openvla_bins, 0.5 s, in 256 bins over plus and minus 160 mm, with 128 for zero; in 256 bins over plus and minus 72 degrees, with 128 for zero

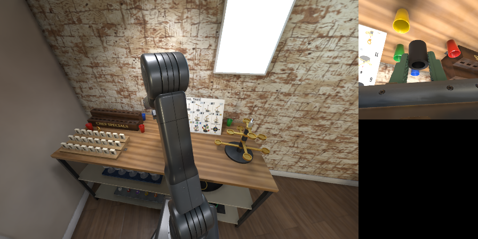R -132 8 849, -16 50 85, -93 21 -30, 31. Base. Head 9 36. Camera 1487, 0 -81 -58

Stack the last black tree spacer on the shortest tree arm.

218 118 98 128 128 128 61 128 128 128 128 128
